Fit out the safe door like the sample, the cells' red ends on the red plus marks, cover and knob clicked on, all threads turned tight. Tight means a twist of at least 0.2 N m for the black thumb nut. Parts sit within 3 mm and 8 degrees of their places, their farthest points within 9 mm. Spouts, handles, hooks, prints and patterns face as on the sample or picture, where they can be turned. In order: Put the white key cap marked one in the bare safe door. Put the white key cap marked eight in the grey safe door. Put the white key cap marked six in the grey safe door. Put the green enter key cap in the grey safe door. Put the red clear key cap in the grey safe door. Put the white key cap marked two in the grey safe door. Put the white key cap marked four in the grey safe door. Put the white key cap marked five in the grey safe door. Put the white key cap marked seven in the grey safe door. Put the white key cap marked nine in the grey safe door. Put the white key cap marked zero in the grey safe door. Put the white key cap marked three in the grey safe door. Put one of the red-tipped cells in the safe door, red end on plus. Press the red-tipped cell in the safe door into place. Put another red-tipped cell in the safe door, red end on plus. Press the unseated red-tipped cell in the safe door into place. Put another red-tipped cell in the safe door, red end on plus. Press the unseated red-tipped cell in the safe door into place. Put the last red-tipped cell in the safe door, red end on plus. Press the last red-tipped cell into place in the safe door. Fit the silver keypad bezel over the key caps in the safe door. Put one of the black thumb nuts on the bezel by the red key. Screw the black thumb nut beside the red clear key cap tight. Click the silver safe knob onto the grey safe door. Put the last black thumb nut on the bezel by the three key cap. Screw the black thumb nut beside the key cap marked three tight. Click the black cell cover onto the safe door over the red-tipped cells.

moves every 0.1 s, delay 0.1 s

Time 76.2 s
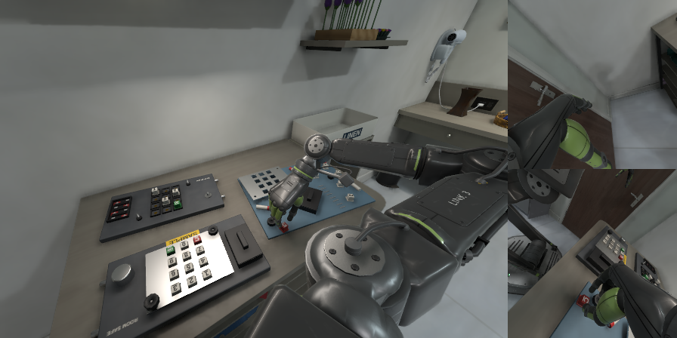C535 R523610334500600500416499446012t515528624i515566626m506543574r490541566l479539560e600551307 L362566188500600500581500441096t515512623i521394624m504394625r487393622l472396602e413563123 E446535

R499510501t500499500
R499510501
R500506500
R500502500
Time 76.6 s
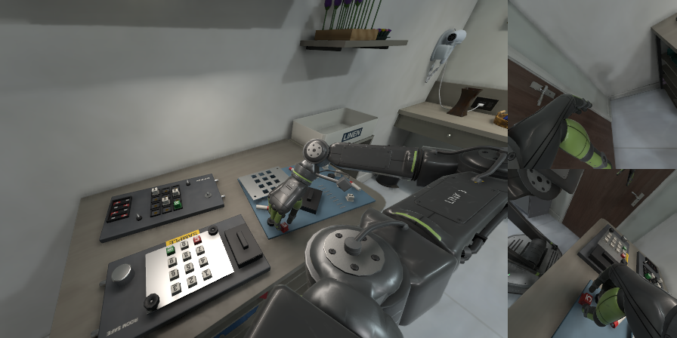C535 R523614335499600500416499446013t515527624i515566626m506543574r490541566l479539560e599552308 L362566188500600500581500441096t515512623i521394624m504394625r487393622l472396602e413563123 E446535

hold
hold
Rt500505500i500494500
hold
Rt500505500i500493500
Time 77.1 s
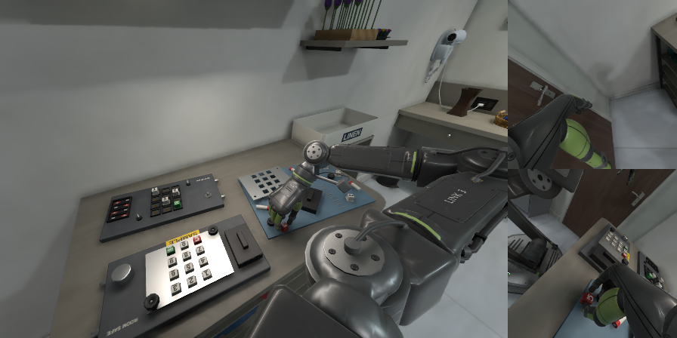C535 R523615335500600500416499446012t515528624i515565626m506543574r490541566l479539560e599552307 L362566188500600500581500441096t515512623i521394624m504394625r487393622l472396602e413563123 E446535

Rt500505500i501493500
Rt500503499i501495498
Rt501507497i502491496m500500498r500500498l500501498
Rt501512496i502488495m500500497r500500497l501500497
